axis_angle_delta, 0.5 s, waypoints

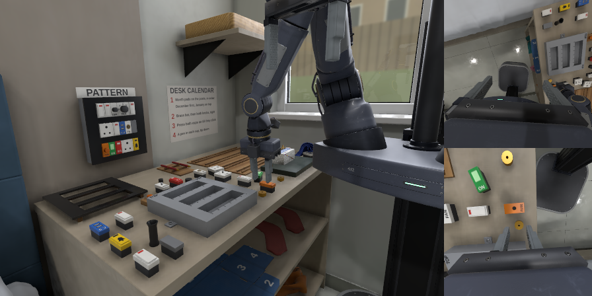R 292 -286 844, -13 -5 -99, -32 95 0, 35. L 444 -33 1147, 0 0 -100, 0 -100 0, 110. Base. Camera 777 249 1093, -53 -82 -21, -84 54 -3

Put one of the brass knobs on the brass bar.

right position: -0.1 0.2 -5.0; rotation: 0.54 0.26 -0.80 0.1
left position: 0.0 -0.1 0.0
base: 0.0 0.0 0.0
